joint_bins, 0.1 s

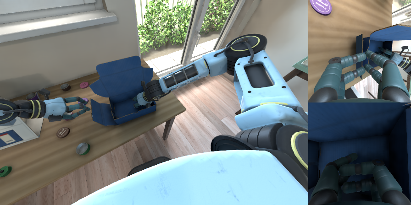R joints 99 37 -124 115 -125 41 6, 480 -66 19, 41 30 -86, 6 -95 -30, 0, tips 19 -12 129, 19 -21 85, -19 -21 85, -19 -18 131. L joints 88 80 -93 122 -79 48 -44, 458 195 136, 32 -55 -77, 5 -81 59, 0, tips 19 20 131, 19 5 118, -19 6 118, -19 20 131. Torso joints 587. Base. Head -20 55. Camera 117 -24 537, 53 -20 -82, -35 -94 0

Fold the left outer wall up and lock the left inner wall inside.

128 128 128 128 128 128 128 0 128 128 128 128 128 128 128 128 128 128 127 128 124 132 127 125 141 124 114 0 128 128 128 128 131 126 128 131 126 128 128 128 128 128 128 128 128 128
